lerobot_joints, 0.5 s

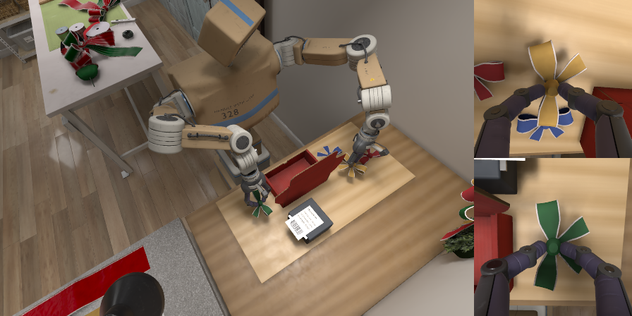R joints 128 12 -122 106 -59 10 -87, 449 -150 986, 31 -1 -95, -2 -100 0, 15, tips 0 -15 146, 0 16 146. L joints 112 27 -114 72 -72 23 -123, 512 257 969, 11 -14 -98, 17 -97 15, 14, tips 0 14 146, 0 -17 146. Torso joints 482. Base. Camera 724 -297 1827, -50 17 -85, 50 86 -12
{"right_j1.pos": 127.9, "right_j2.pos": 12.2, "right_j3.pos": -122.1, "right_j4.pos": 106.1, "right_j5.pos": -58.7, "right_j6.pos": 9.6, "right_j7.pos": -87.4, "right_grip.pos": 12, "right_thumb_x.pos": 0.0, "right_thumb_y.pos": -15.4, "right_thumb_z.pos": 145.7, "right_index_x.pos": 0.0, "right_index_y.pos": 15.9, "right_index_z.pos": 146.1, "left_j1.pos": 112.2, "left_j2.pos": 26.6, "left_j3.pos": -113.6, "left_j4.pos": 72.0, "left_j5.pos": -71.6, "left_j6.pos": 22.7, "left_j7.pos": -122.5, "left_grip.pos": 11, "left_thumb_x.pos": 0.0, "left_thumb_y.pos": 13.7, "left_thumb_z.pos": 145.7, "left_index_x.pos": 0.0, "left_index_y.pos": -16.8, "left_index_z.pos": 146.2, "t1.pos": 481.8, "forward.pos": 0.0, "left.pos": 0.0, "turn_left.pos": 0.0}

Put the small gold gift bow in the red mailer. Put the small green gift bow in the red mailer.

{"right_j1.pos": 127.2, "right_j2.pos": 12.3, "right_j3.pos": -122.8, "right_j4.pos": 104.7, "right_j5.pos": -58.3, "right_j6.pos": 9.9, "right_j7.pos": -88.8, "right_grip.pos": 0, "right_thumb_x.pos": 0.0, "right_thumb_y.pos": -11.0, "right_thumb_z.pos": 143.5, "right_index_x.pos": 0.0, "right_index_y.pos": 8.8, "right_index_z.pos": 143.5, "left_j1.pos": 111.7, "left_j2.pos": 24.9, "left_j3.pos": -114.3, "left_j4.pos": 69.3, "left_j5.pos": -71.4, "left_j6.pos": 23.7, "left_j7.pos": -123.4, "left_grip.pos": 0, "left_thumb_x.pos": 0.0, "left_thumb_y.pos": 8.7, "left_thumb_z.pos": 143.9, "left_index_x.pos": 0.0, "left_index_y.pos": -9.8, "left_index_z.pos": 144.1, "t1.pos": 481.8, "forward.pos": -39.4, "left.pos": 31.4, "turn_left.pos": 0.3}
